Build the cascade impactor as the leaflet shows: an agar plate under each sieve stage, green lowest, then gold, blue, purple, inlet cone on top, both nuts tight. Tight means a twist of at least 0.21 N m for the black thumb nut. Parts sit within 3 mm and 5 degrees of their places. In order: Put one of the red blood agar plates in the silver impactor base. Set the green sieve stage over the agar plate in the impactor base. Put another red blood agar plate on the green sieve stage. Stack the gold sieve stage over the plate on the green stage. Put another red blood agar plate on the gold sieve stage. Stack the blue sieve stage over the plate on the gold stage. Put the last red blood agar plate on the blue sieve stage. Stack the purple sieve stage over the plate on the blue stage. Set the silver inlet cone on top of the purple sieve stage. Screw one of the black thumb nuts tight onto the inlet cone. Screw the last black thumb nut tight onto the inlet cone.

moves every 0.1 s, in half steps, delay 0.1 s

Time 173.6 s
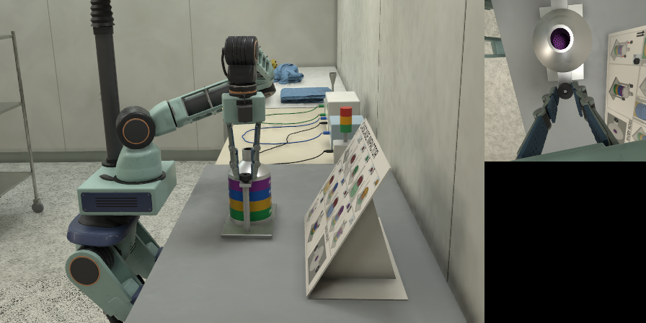C517 R496604586500600501600500508029e507566667

R499502498498450501500e469428532
R500500500500412500500e436368542
R499498503500396500500e430374529
R501498502500392500500
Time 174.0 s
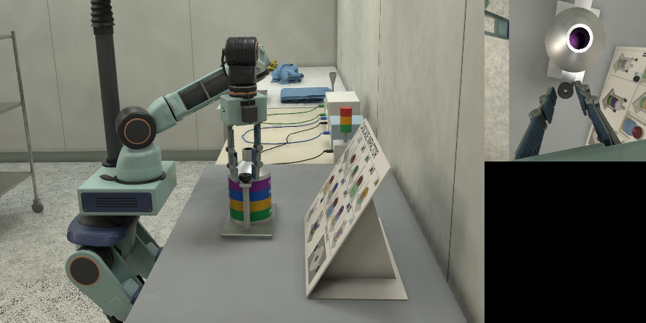C517 R496605586500600500586500551040e496545673

R503498501500394500500
R503498501500392500500
R500500500500392500500
R500500500500394500500e458452497
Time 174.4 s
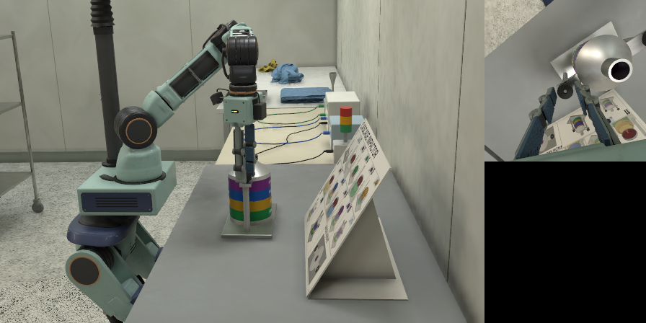C517 R496605586500600500523500597040e487533673

R500498500500394500500
R501498502500394500500
R500500500502392499500
R500500500502394499500e458464484
